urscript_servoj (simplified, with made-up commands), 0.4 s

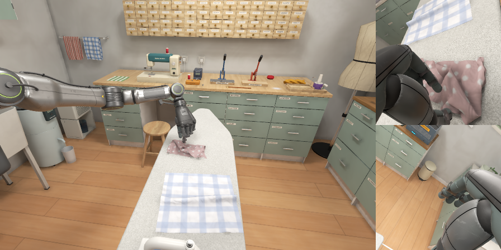R joints 121 7 36 13 -115 27, 709 45 1567, 0 0 -100, 100 0 0, 114, tips 18 -13 147, 25 124 148, 5 125 149, -15 125 145, -33 123 122. L joints 18 64 63 97 -86 -78, 546 674 920, 0 -1 -100, -52 86 0, 18, tips 18 -31 148, 18 -81 149, 7 -52 89, -12 -48 79, -25 -47 71. Torso joints 772. Camera 686 -169 1469, -11 87 -48, 99 14 1
right: servoj([2.1085, 0.1180, 0.6251, 0.2338, -2.0115, 0.4704])
right: rq_move(0)
right: set_thumb([0.018, -0.013, 0.147])
right: set_index([0.025, 0.124, 0.148])
right: set_middle([0.005, 0.125, 0.149])
right: set_ring([-0.015, 0.125, 0.145])
right: set_little([-0.033, 0.123, 0.122])
left: servoj([0.3187, 1.1246, 1.0939, 1.6889, -1.5095, -1.3549])
left: rq_move(215)
left: set_thumb([0.018, -0.031, 0.148])
left: set_index([0.018, -0.081, 0.149])
left: set_middle([0.007, -0.052, 0.089])
left: set_ring([-0.012, -0.048, 0.079])
left: set_little([-0.025, -0.047, 0.071])
set_torso([0.772])

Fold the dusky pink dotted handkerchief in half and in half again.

left: servoj([0.3315, 1.1121, 1.0748, 1.6710, -1.5397, -1.3955])
left: rq_move(214)
left: set_thumb([0.018, -0.030, 0.148])
left: set_index([0.018, -0.082, 0.149])
left: set_little([-0.025, -0.047, 0.072])
